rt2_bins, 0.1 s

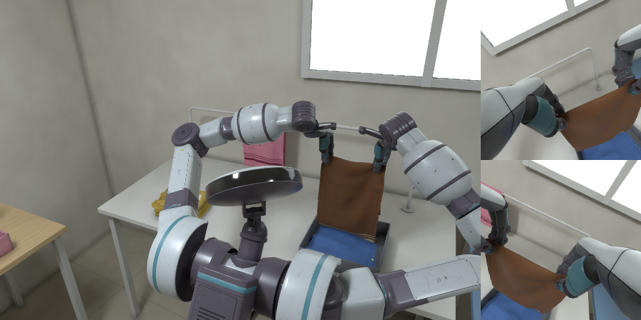R 713 -236 1181, 8 16 -98, 100 0 8, 0, tips 21 49 153, 30 66 155, 6 62 154. L 714 -50 1181, 8 -16 -98, -100 -1 -8, 0, tips 21 -50 152, 29 -68 155, 6 -65 154. Base. Camera -554 -367 1816, 79 43 -44, 46 -89 -4

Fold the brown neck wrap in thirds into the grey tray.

0 123 128 124 127 129 128 255 128 128 128 128 128 128 128 128 128 124 128 124 129 129 128 255 128 128 128 128 128 128 128 128 128 128 128 128
